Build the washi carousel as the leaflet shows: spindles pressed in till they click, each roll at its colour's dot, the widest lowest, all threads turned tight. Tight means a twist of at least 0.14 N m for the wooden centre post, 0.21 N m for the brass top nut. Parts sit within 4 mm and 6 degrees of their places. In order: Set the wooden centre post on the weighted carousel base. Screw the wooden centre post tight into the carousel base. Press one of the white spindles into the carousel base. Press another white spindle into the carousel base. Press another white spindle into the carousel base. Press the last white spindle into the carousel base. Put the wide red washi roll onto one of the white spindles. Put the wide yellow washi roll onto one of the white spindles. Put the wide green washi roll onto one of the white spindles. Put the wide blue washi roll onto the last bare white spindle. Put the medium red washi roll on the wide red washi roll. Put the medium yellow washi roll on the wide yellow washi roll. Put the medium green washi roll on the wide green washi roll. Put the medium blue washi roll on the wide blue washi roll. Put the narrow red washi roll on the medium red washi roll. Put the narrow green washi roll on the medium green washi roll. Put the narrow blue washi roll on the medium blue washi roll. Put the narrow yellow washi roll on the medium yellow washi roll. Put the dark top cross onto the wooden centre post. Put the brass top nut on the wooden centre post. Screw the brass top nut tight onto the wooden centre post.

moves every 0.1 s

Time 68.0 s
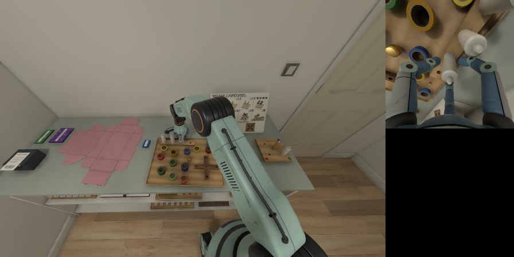C548 R479674383500600501498499600041t500472646i524514646m475514646e513565317 E492548

Rt500504500i497498500m504498500
Rt500504500i497498500m504498500
Rt500504500i497498500m504498500
Rt500504500i497498500m504498500
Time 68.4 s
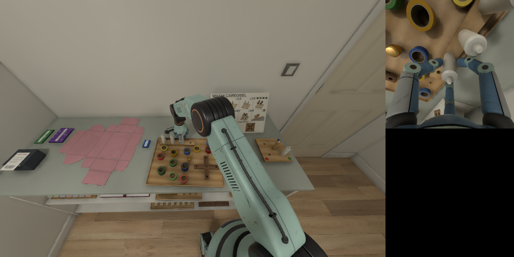C548 R479674383500600501498499600031t500477646i521512646m480511646e513565317 E492548

Rt500504500i496498500m504498500
Rt500504500m504498500
Rt500499500i496498500m499500500
Rt500505498i493496497m507495497
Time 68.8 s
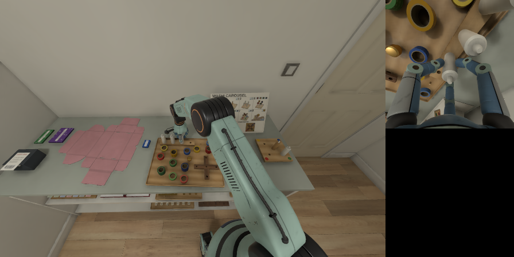C548 R479674383500600501498499600026t500479647i518511647m481511647e513565317 E492548

Rt500516492i481488489m521488488
Rt500521489i477486484m526486483
Rt500520490i477487485m524487484
hold
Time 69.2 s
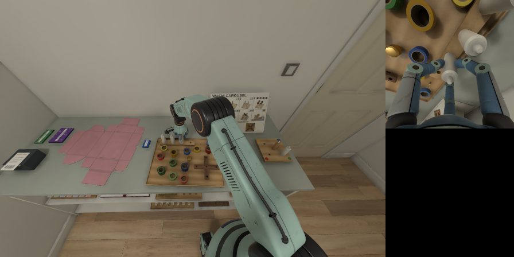C548 R479674383500600501498499600022t500481646i517510646m484509646e513565317 E492548

hold
R500489500
R502477500
R513468499
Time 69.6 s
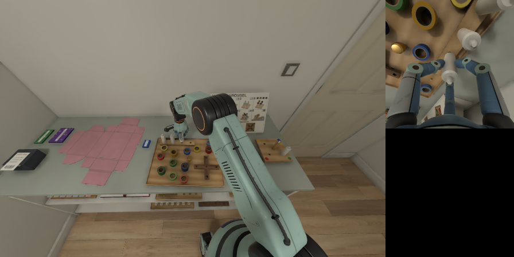C548 R480669383500600501498499600022t500481646i517510646m484509646e514562316 E492548

R527466499
R540475500499499500500
R550486499499498500500t500520489i476486484m524485484
R553494499500498500500t500521489i475485483m526485483
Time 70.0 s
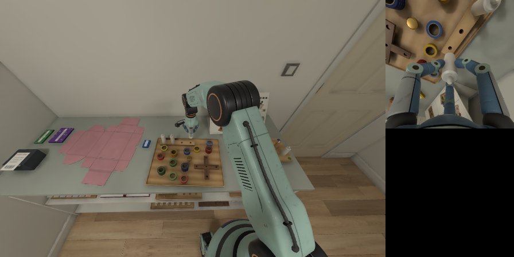C548 R496658383499600501497499600022t500481646i517510646m484509646e523551313 E492548

R554497499500498500500t500523488i473484481m527484481
R555498499499497499500t500524486i472483479m529483479
R555498499499497499500t500525486i471482478m530482478
R555498499500498500500t500526484i469482476m531482476
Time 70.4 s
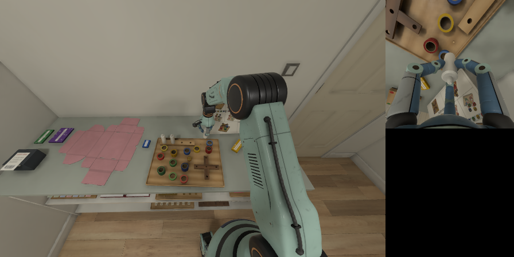C548 R520657382499600501493499600022t500481646i516510645m484509646e535545312 E492548

R554498499500498500500
R555498499500497499500
R554499499500497499500
R555499499500497499500
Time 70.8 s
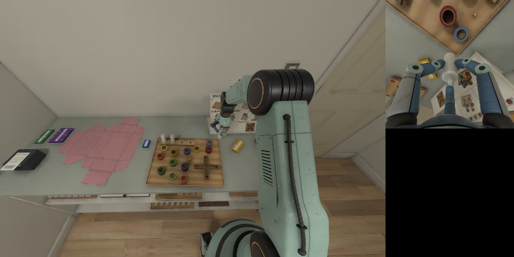C548 R544657382499600501489499599022t500482645i516510645m484510646e547543312 E492548

R555499499499497499500
R554498499499497499500
R553499499500497500500
R554499499500497500500
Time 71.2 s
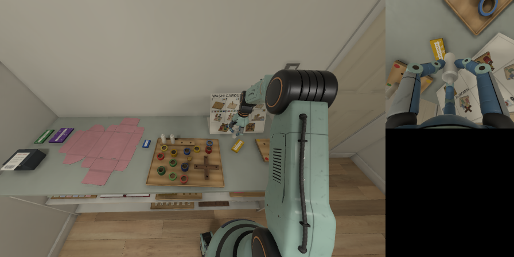C548 R568656381499600500484499599022t500482645i516510645m484510646e559543311 E492548

R553499500500497499500
R554498500500497499500
R555498499500497499500t500525485i470480476m531481476
R555499499500497499500
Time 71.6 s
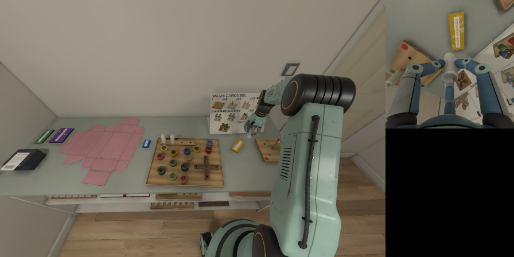C548 R595655381500600500479500598022t500482645i516510645m484510646e570546312 E492548

R554499499500498500500
R554499499500498500500
R554499500500497499500
R555499499
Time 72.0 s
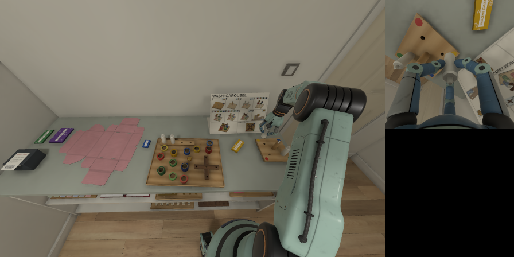C548 R620655381500600500475500597022t500481645i516510645m484509646e582552312 E492548

R554500499500498499500
R553503499t500523487i472482479m528482479
R550509499501499500500t500521489i475483482m526484482
R540519500501499500500i474483481m527483481
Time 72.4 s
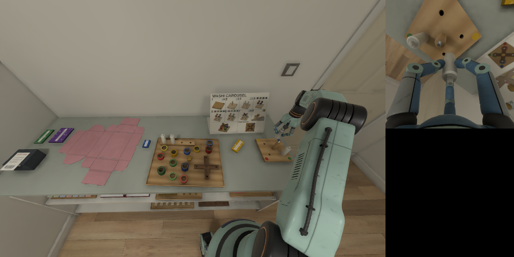C548 R640656380500600500473500596022t500481645i516510646m484509646e595564312 E492548

R528528500500499499500t500524487i471481478m530482478
R513527500t500526485i469481476m531481476
R503521500
R500511500
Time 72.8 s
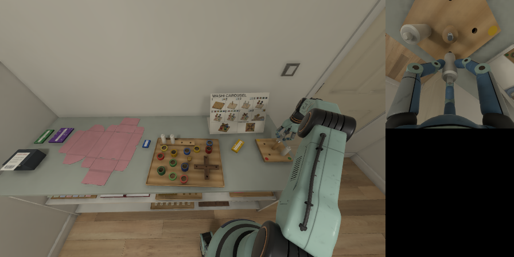C548 R648668380500600500472500596022t500481645i516510645m484509646e600575314 E492548

hold
hold
hold
R499501500
R498503500501500500500
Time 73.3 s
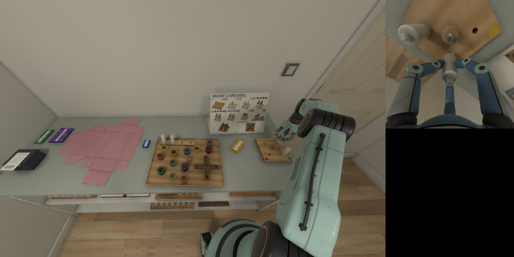C548 R647668380501600500472500596022t500481645i516510645m484509646e600575314 E492548

R498505500
R500505500
R500505500
R500505500
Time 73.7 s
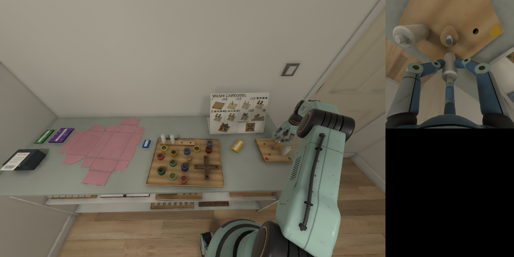C548 R647671380501600501472499596022t500481645i516510645m484509646e600575314 E492548

R500506500
R500506500
R500506500
R500505500
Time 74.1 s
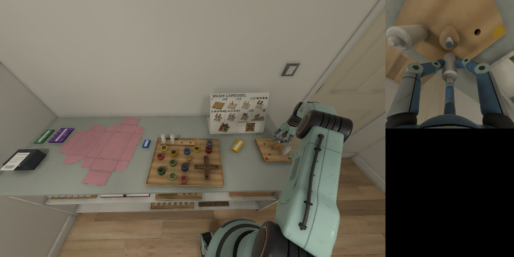C548 R647673380501600501472499596022t500481645i516510645m484509646e600577315 E492548

R500505500
R499507500
R499509500
R500511500
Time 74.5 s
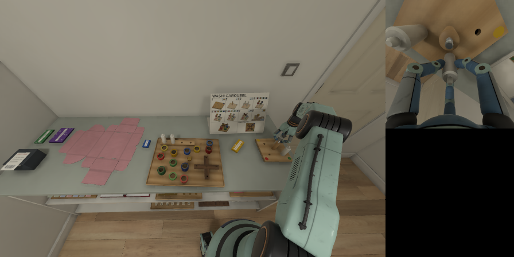C547 R647674381501600501472499596021t500481645i516509645m484509645e600577315 E492548

R500513500i470480477
R500501501500500500500i469482477m531482476
hold
hold
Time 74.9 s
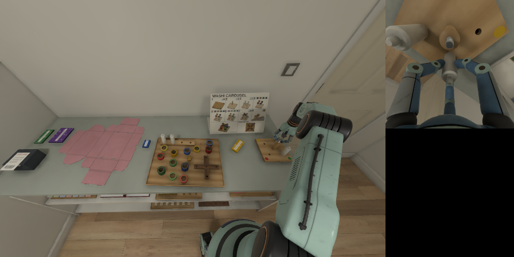C547 R647674380501600501472499596021t500481645i516510645m484509645e600577315 E492548

hold
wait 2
R499500500500500501500
R499498500
hold
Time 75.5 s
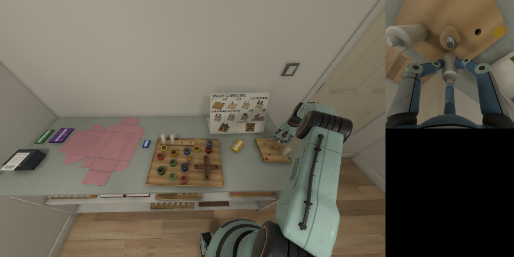C548 R647674380500600501472499596021t500481645i516510645m484509645e600577314 E492548

R499498500
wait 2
Rt500514493i483490490m518490490
R499496500t500501500i499500500m501500500
R499494500t500498500i502501500m498501500
R499490500t500496500i503502500m497502500
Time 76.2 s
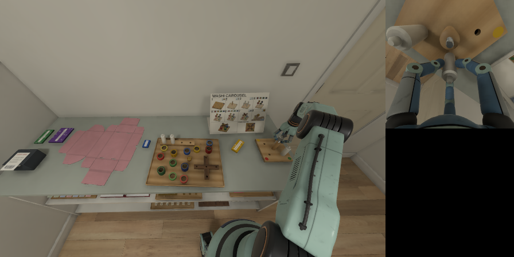C548 R647673380500600501472499596026t500479646i517511646m482510647e600576314 E492548

R500480500t500493500i507503500m494504500
R498472500t500492500i507503501m493504500
R488465500499499500500t500495500m495503500
R476464501499497500500t500498500
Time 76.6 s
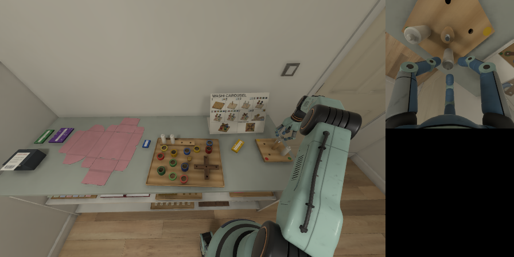C548 R645661380500600501472499596041t500471646i524514646m475514646e597568313 E492548

R462474501500496500500i501501500
R452486500500495500500i501501500
R447494501499493500500
R447498501499493500500
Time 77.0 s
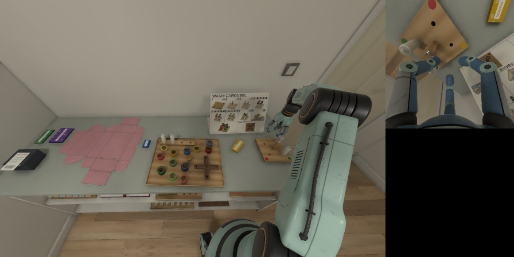C547 R625653381501600501464499593042t500471646i525515647m475515646e586554312 E492548

R447500501500492501500
R447500501500491501500
R448500501499491500500
R447500501499491500500
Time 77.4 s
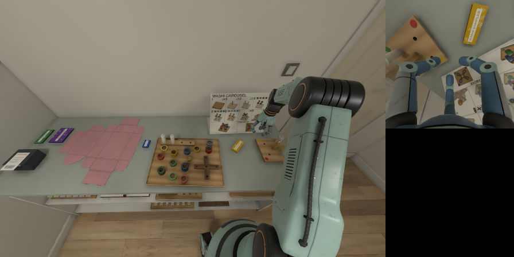C547 R605654381501600501454499589042t500471646i525515647m475515646e574547311 E492548

R446500501500491501500
R446500501500490501500
R447500500500490500500
R447500501500490500500
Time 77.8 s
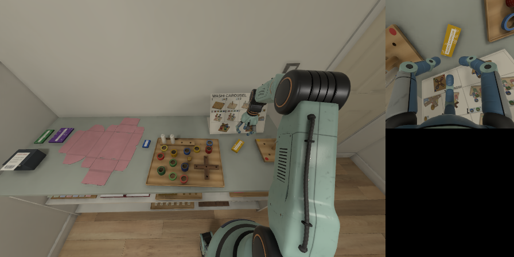C548 R578654381501600501440500580042t500471646i525515647m475515646e562542310 E492548

R448500501500489501500
R447500501500489501500
R447500501500489501500
R448501501500489500500
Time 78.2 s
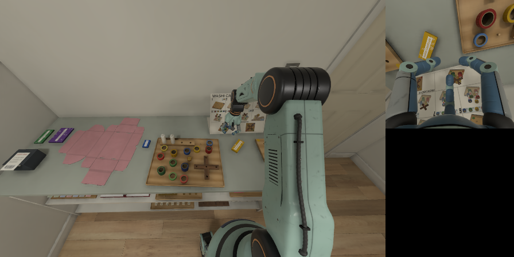C548 R554654382501600501427500569042t500471646i525515647m475515646e551541310 E492548

R447500501500489500500
R446500501499489501500
R447500501499490501500
R447500501500490501500
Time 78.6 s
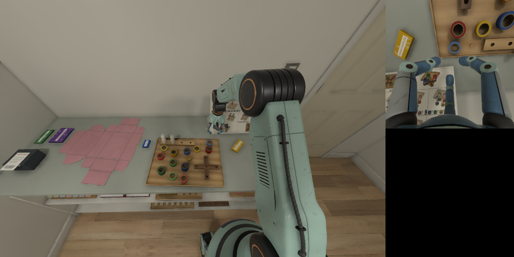C547 R534654382501600500418500557042t500471646i525515647m475515646e540543311 E492548

R447501501501490500500
R448501501500490500500
R447500501500490501500
R447500502500491501500
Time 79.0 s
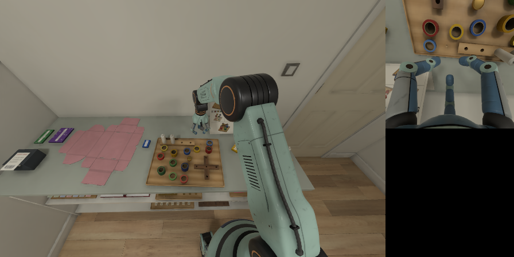C548 R507654383501600501409500542042t500471646i525515647m475515646e529546311 E492548

R446500501500492501500
R446501501500492501500
R447501501500492500500
R448503501500493500500
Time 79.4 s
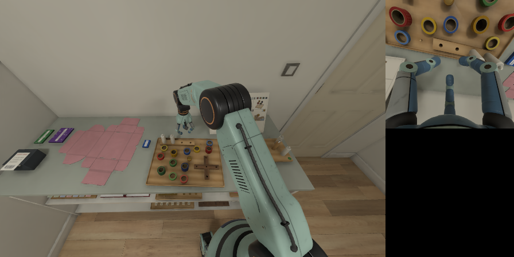C548 R483654383501600500405500531043t500471646i525515647m475515646e517554312 E492548

R452505501501495501500
R459508501501496501500
R471511501500497500500
R483513501500498500500
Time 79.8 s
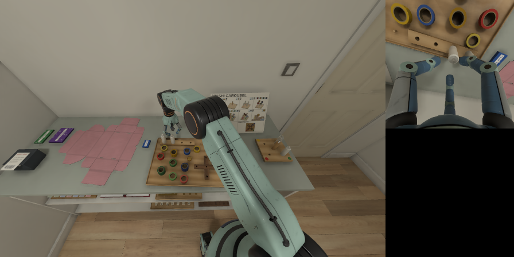C547 R466657383501600501403501525043t500471646i525515647m475515646e507564314 E492548

R493508501
hold
R500500500
hold
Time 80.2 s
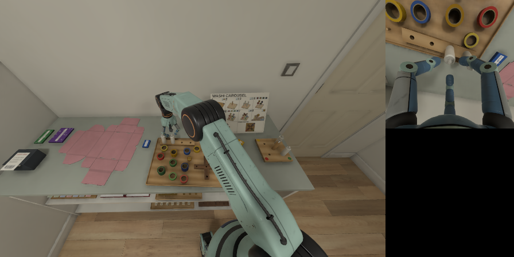C547 R464659383500600501403500524043t500471646i525515647m475515646e506567314 E492548

R500502500
R501511499
R501522499
R500527500
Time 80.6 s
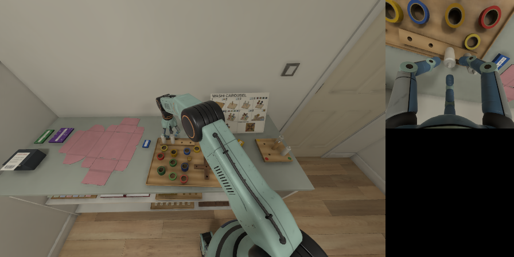C547 R464664383500600501403500524043t500471646i525515647m475515646e506569315 E492548

R500526500
R500520500500500501500
R500514500
R500507500
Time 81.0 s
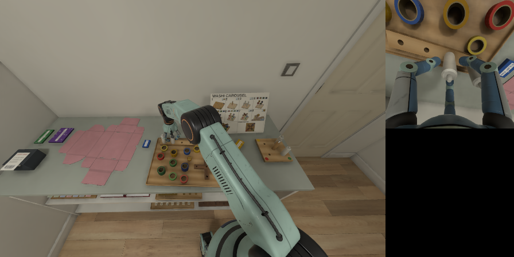C548 R464673383500600501403500524043t500471646i525515647m475515646e505574316 E492548

hold
hold
Rt500504500i496497500m504498500
hold
Rt500504500i496498500m504498500
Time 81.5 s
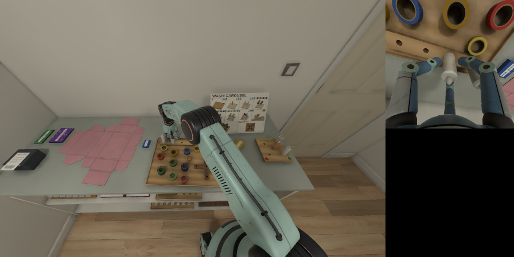C548 R464674383500600501403499524039t500473646i524514647m476514646e505574316 E492548

Rt500504500i495498500m504498500
Rt500504500i496498500m504498500
Rt500504500i496497500m504498500
Rt500504500i496497500m504497500
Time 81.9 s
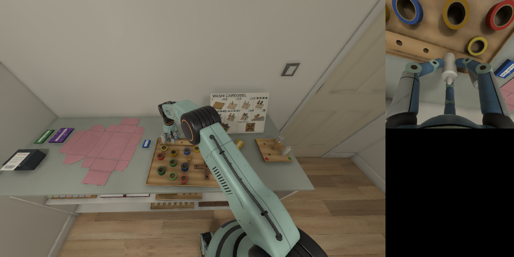C548 R464674383500600501403499524027t500478646i518510647m482511647e505574316 E492548

Rt500499500i495497500m501499500
Rt500505498i493496497m507496497
Rt500516492i480489487m520489488
Rt500525487i471484479m530483479
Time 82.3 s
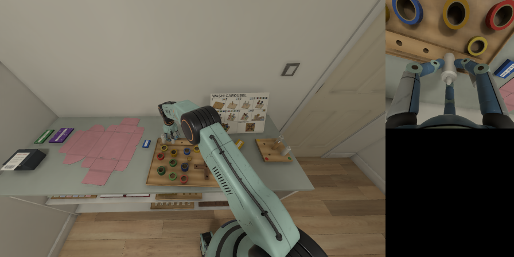C548 R464674383500600501403499524023t500480646i515509646m483510646e505574316 E492548

Ri473484480m529484480
hold
Rm529483480
Rt500523487i473483479m529483479
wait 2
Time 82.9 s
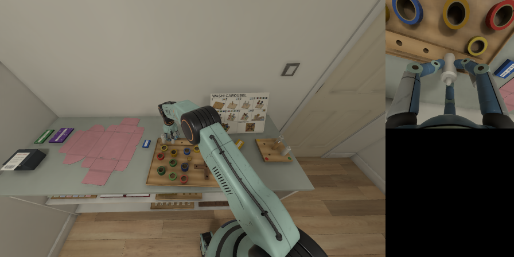C548 R464674383500600501403499524022t500481645i515509646m483510646e505574316 E492548

R500489500t500524487i472483479m530482478
R502477500
R512469498
R524467496
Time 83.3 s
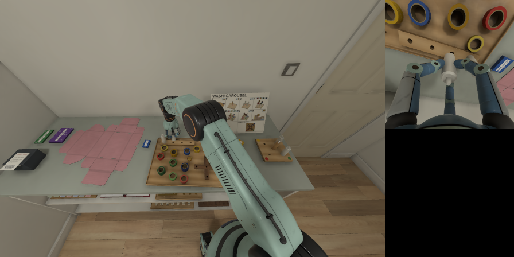C548 R467664383499600501403499524022t500481645i515509646m483510646e507567315 E492548

R538474494t500525486i471482478m531481477
R547486493t500526485i470482476m532481475
R551494492
R551497492500500499500
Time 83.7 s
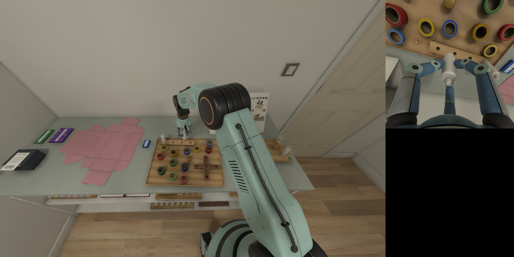C548 R488658379499600501403499524022t500481645i515509646m483510646e518552312 E492548

R552498491
R551499491
R553499492
R552499492
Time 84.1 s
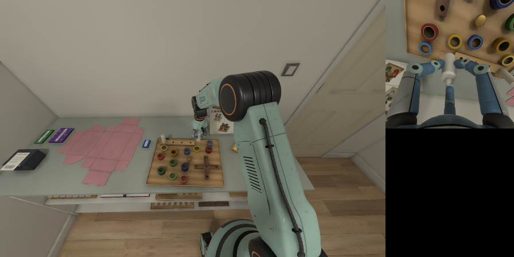C548 R511658376500600502403499524022t500481645i515509646m483510646e529543309 E492548

R552499492
R552499492
R552499492
R551499491500500499500
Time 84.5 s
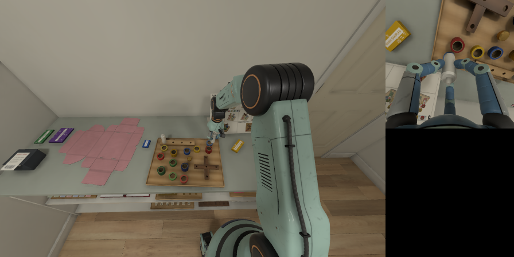C548 R534657372500600502403499524022t500481645i515509646m483510646e541538307 E492548

R552499491
R552499492
R553499492
R552499492i471481477
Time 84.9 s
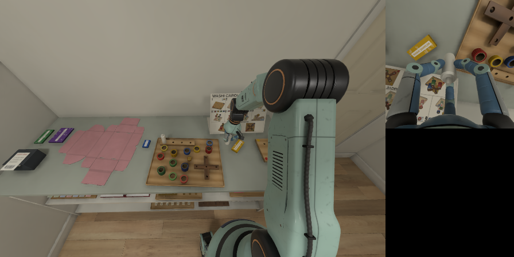C548 R554657369500600502403500524022t500481645i515509646m483510646e551535305 E492548

R553499491
R552499492500500499500
R551499492
R551499492
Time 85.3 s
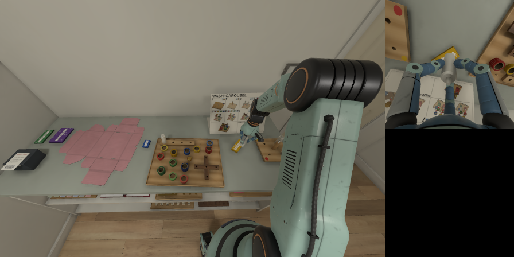C548 R578657365500600502403500524022t500481645i515509646m483510646e562534303 E492548

R552499492
R552500492
R551500492
R552500492
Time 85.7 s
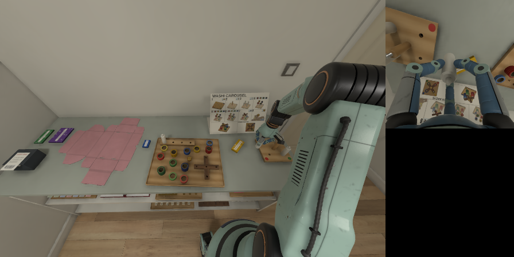C548 R604656361501600502403500524022t500481645i515509646m483510646e573536302 E492548

R551503492
R550507492
R542516493501500499500
R530523495
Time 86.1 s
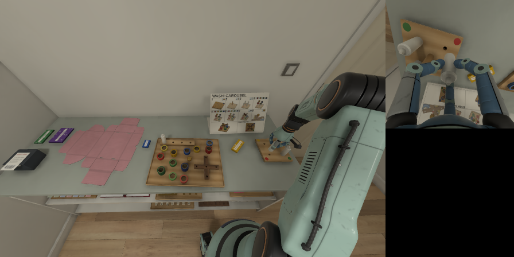C547 R623662358501600502403500524022t500481645i515509646m483510646e585541302 E492548

R515524498
R504519500t499526485m531480476
R500511500
hold
